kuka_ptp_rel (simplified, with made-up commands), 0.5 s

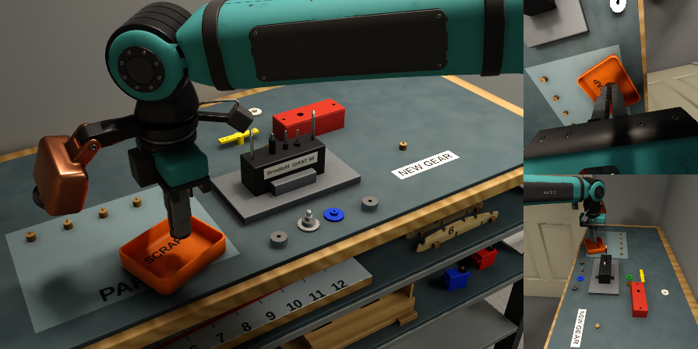R joints -50 18 81 0 81 -42, 558 599 67, 0 0 -100, -100 -4 0, 7. Camera 6 755 520, 74 -36 -56, -45 -89 -2

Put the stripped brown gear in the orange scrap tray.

PTP_REL {A1 0.02, A2 -0.27, A3 0.40, A4 0.00, A5 -0.11, A6 -0.02}
GRIP(0.0)
